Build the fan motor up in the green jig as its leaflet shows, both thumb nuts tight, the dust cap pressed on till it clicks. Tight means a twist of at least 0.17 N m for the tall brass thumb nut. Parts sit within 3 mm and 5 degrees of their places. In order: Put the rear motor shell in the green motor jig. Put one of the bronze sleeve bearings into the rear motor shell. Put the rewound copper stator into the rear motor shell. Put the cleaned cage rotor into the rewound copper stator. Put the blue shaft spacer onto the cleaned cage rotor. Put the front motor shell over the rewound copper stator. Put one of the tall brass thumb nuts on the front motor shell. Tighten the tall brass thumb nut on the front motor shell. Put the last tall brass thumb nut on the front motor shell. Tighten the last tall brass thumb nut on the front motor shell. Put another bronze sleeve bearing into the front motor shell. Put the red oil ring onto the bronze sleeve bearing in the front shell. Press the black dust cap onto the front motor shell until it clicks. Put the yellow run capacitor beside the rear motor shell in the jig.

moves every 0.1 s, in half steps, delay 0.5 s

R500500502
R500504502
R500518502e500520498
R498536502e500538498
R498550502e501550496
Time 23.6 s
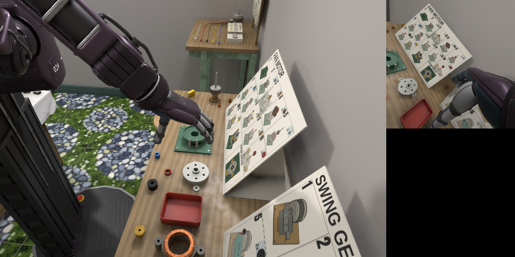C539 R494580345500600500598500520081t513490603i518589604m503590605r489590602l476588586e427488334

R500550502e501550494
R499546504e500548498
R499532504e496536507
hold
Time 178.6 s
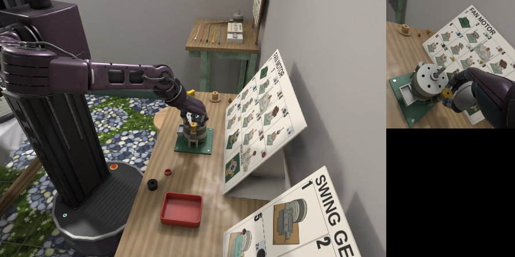C539 R499615400499600500598501518015t511527604i520556605m504553604r492534551l482533546e423551359

R502498500498606502500m500501500e548460615
R502498500498568500500i500499500m500500499r500501501l500500501
R502498500t502507499l500500501
Rt503509498i500498499m500498499
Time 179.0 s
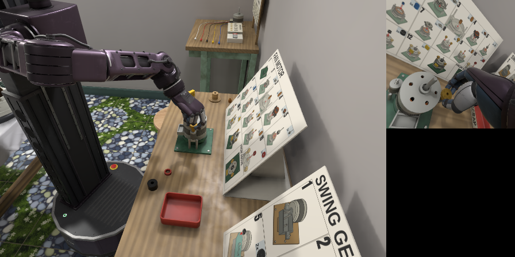C539 R499615400500600501590500457017t511525604i520555605m505553604r492534549l482533544e431549368

R500500500500502502500t503511498r500500499
R500500500r500501499l500500499
hold
R500500500500498500500t501505499
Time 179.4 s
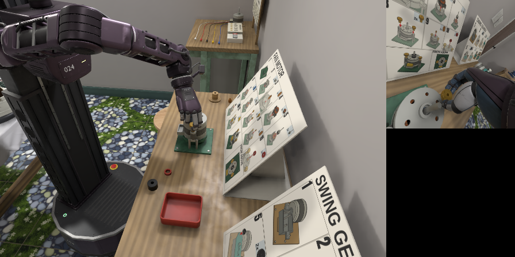C539 R499615400501600500535499406019t511523604i520555605m505554604r491535548l482534544e439541388

R500500498500492500500t500499500i499500500m500501500r500499501l500500501
R500500498502464502500t500497500i500502500m500503500r500499501
R500500500502424502500t500496500i500505500m500505500
R498500502502398502500i501504500e458506413
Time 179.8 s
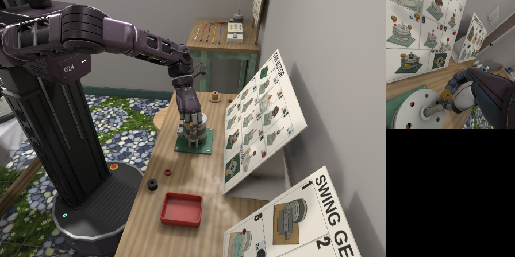C539 R499615400501600499532499405018t510523605i520554604m505553604r492535548l482534544e440542388

R496500501500386502500i500502500m500502500e448522400
R498500502500386500500t501498499r500500501l500500501
R498500502500384500500t502499500i500501501m500502501r500498502l501499502
R499498504502394500500t502500500i500502501r500498503l501499503e461504453
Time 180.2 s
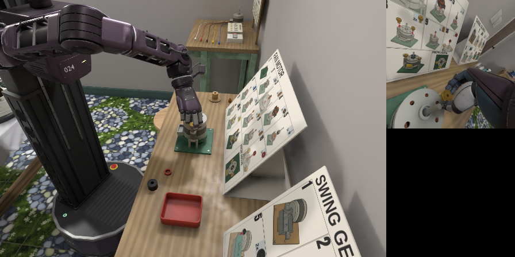C539 R499615400501600499542499409021t510520605i520554604m505554604r492535549l481534544e439541386

R500498502502408500500m500502501r500498503l500500502
R502496502500418500500r500500502l500500501
R502498500500424500500i500501500r500500502l500500501e486554470
R502498502500424500500l500500501e488590469
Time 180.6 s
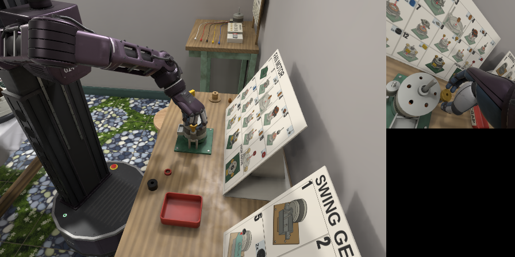C539 R499615399500600499592500462028t510518605i520558604m505558604r492535549l481534545e430543369

R500500500502422500500r500500502l500500501e496604481
R498500500500412500500l500500501
R500500502500402500500r500501501l501499502
R499500506502418498500
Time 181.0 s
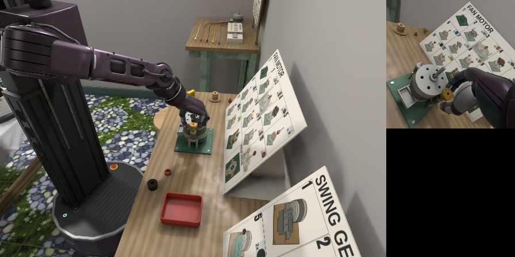C539 R499615400499600499596501527030t512518605i520560605m505560605r492533553l482534547e424544362

R499500506502456498500
hold
hold
hold
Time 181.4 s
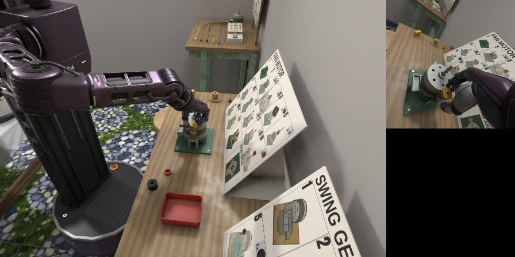C539 R499615399499600499573501568030t512518605i520561605m505560605r492533555l482534549e424562359

R502500502498502500500t501506500i500495500m500496500
R502500502498506500500
R500498502498508500500i500495500m500496500
R498498502500516500500t500504499m500499500
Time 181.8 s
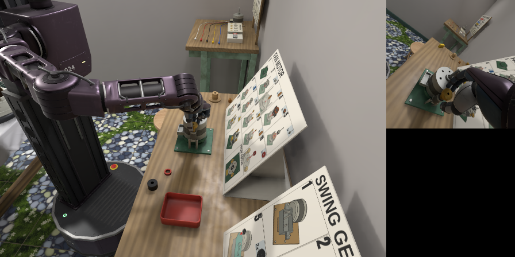C539 R499615400500600501536499593030t512518605i520561605m505560605r492534555l482533550e428567364

R498498502500548500500t501514496i499493498m500495498r500500498l500500498
R500500500498582500500t502519493i498490497m500492497
R500498502500592500500m500492497r500500497e475428476
R500498502500588498500i498490497l501500498
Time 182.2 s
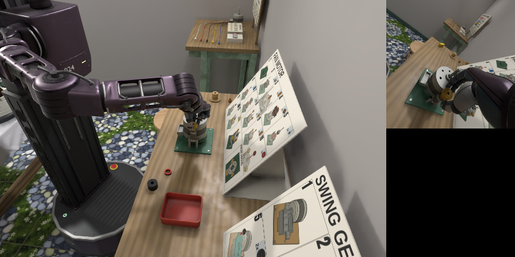C539 R499615400500600500538500593023t513522605i520558606m505557605r492534555l482533550e428567364

R499498504502582498500r500500498
R499500504502582500500t502515495i499491497m499495498r500500498l501500498e501470506
R500498502502586500500t502513495i499492497m499496498r500500498l500500498
R502498502500594500500t502511496i499493498r500500498l500500498
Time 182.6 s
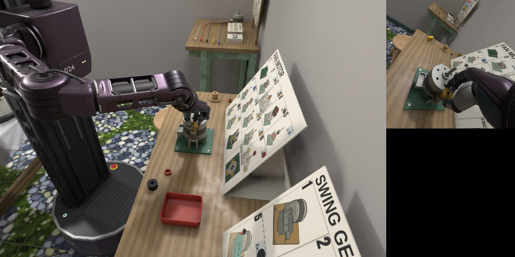C539 R499615399500600499564501577017t512526604i520556605m505555604r492534554l482533549e424564359

R502498502498604498500t502510497m500497499r500500498l500500498
R503498503498612498500t502515495i498492498m500496498r500501498e547492555
R504498501500616500500t503520493i498490497m500494498l500501499e556478578
R502498500500616500500l500501499e558456601
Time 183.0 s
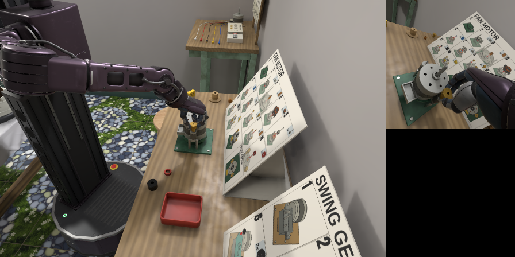C539 R499615400500600500596500528016t512526604i520556605m505554604r492534551l483533547e422551359

R502498500498616500500t504522492i499490497m500493498r499501499e554448618
R502496500498596500500t504521493m500495499l500501499e541466601
R502496498498554500500t504519494i499492498
R502498498500518500500t504516495i498494498m500497498r500501499
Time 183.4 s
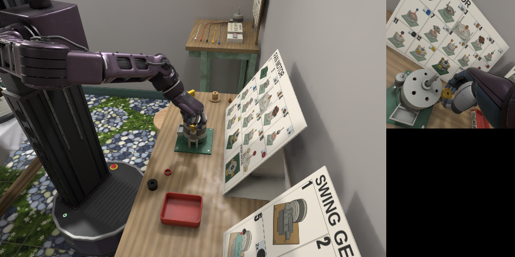C539 R499615400500600500592500460017t512525604i520555605m505554604r492534549l482533544e429550366

Rt505512497i499496499m500498499l500501499
Rt505509498i499498500m500501500
Rt504506499i500499500
R502498498500496502500t501503500i500499500
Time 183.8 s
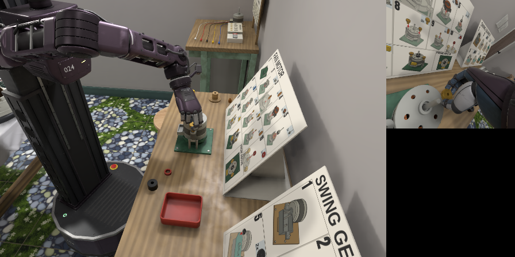C539 R499615400501600500539500408016t511525604i520554605m505553604r491535548l482534543e439542386

R500500498500486502500t499500500i500500499l500499501e495488497
R500500498500452500500t499499500i500503500m500502500
R500500502502414502500t500497499i500506500m500505500e466490433
R498502502502392502500i500504500m500504500e452524395
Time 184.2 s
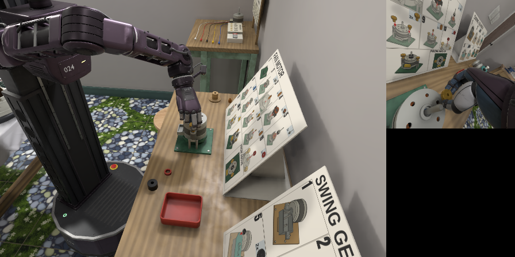C539 R499615400501600500532499405018t511523604i520554605m505553604r492536547l482535542e440542388

R496500501502386502500
R498500500502384500500t501499500i500501500m500501500r500499502l501500501
R497498503500384500500m500502500r500499503l500500501
R497500503500398500500i500502501m500502501r500497504l501499504
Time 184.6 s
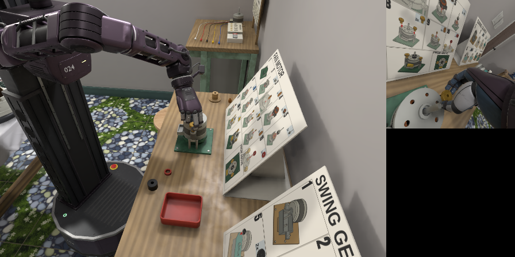C539 R499615400501600499545499411022t510520605i520554605m505554604r492536547l481535543e438540386

R500498502502410500500t501500501r500499505l500499503
R502498502502420500500t501500500
R503498503502424498500m501500500r500501503l501499502e486558472
R501498506502422498500r500500502l501499502e493590476
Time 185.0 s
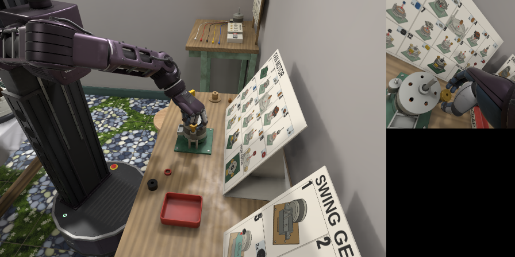C539 R499615399499600499594500467028t511518604i520559605m505558604r492536547l482534543e429543368

R497498505502418500500e504598491
R494500509502408502500r500500501l500500501
R496500507500402500500l500500501
R499500506502428498500
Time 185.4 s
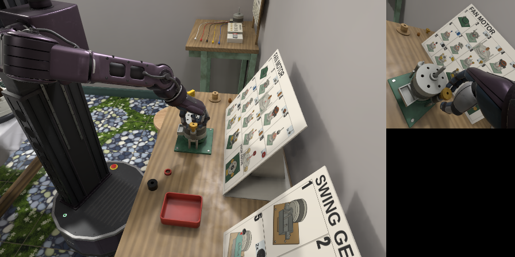C539 R499615399499600499595501531030t512518605i519561606m505560605r492534553l482533547e423546361

R500500502
R498498500500494500500
R498498502
hold
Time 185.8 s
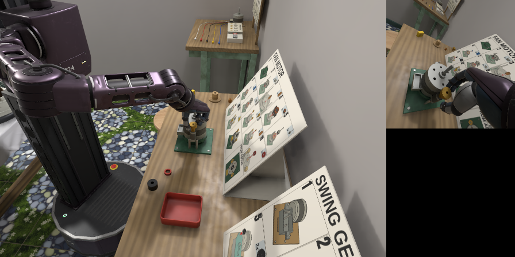C539 R499615399500600499570501571030t512518604i519561606m506560605r492534555l482532549e424563359

Rt500504500i500494500m500495500
R500500502498502500500
R500500502498504500500t500504500
R500498502500508500500t501500500m499500500
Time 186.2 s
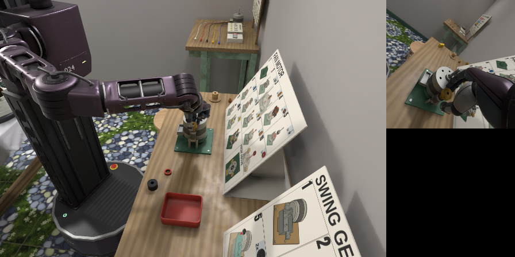C539 R499615400500600500537500593030t512518604i520561606m506560605r492534555l482532549e428568364

R500500500500528500500t501507498i499494498m499496498
R500500500498564500500t502518494i498489496m499491496r500500498l500501498e471468465
R498498500498590500500t503527489i498484494m500487494l501500498
R498498500500592498500t503526489i498483494r500500497l501500498e474428478
